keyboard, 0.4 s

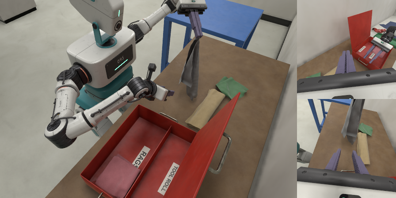R 90 694 640, 49 67 56, 79 -7 -61, 42. L 224 494 792, 19 47 -87, -95 -14 -28, 2. Base. Camera 904, 0 76 65, 100 -1 0

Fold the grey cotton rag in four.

L> a1 f1 s3 e7 x2
